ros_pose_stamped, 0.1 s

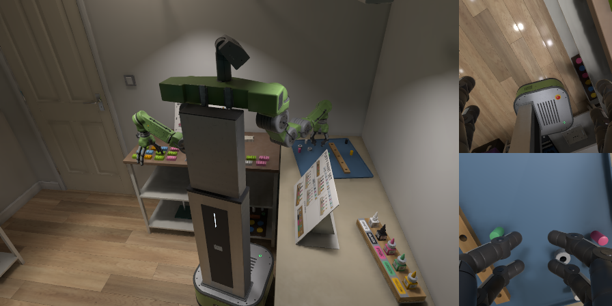R 639 -362 106, 0 0 -100, -6 100 0, 27, tips 18 -22 147, 18 21 146, -18 22 146, -18 -21 147. L 79 544 161, 0 0 -100, 95 -30 0, 126, tips 18 74 147, 18 -74 147, -18 -74 147, -18 74 147. Base. Camera -1016 -490 1061, 77 36 -54, 39 -92 -5
right_pose: {position: {x: 0.6393, y: -0.3623, z: 0.1064}, orientation: {x: 0.032, y: -0.999, z: -0.002, w: 0.001}}
right_gripper: {position: 0.0271}
right_thumb: {thumb_x: 0.0181, thumb_y: -0.0218, thumb_z: 0.1466}
right_index: {index_x: 0.0184, index_y: 0.0214, index_z: 0.1463}
right_middle: {middle_x: -0.0184, middle_y: 0.0218, middle_z: 0.1464}
right_ring: {ring_x: -0.0184, ring_y: -0.0213, ring_z: 0.1468}
left_pose: {position: {x: 0.0790, y: 0.5437, z: 0.1608}, orientation: {x: -0.805, y: -0.593, z: -0.001, w: 0.001}}
left_gripper: {position: 0.1261}
left_thumb: {thumb_x: 0.0184, thumb_y: 0.0740, thumb_z: 0.1466}
left_index: {index_x: 0.0184, index_y: -0.0741, index_z: 0.1465}
left_middle: {middle_x: -0.0184, middle_y: -0.0741, middle_z: 0.1465}
left_ring: {ring_x: -0.0184, ring_y: 0.0741, ring_z: 0.1465}
base: {forward: 0.0000, left: 0.0000, turn_left: 0.000}

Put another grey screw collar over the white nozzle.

right_pose: {position: {x: 0.6383, y: -0.3626, z: 0.1061}, orientation: {x: 0.032, y: -0.999, z: -0.002, w: 0.000}}
right_thumb: {thumb_x: 0.0181, thumb_y: -0.0213, thumb_z: 0.1465}
right_middle: {middle_x: -0.0184, middle_y: 0.0215, middle_z: 0.1461}
right_ring: {ring_x: -0.0184, ring_y: -0.0210, ring_z: 0.1467}
left_pose: {position: {x: 0.0785, y: 0.5436, z: 0.1610}, orientation: {x: -0.805, y: -0.593, z: -0.002, w: 0.001}}
base: {forward: 0.0375, left: 0.0101, turn_left: 0.032}
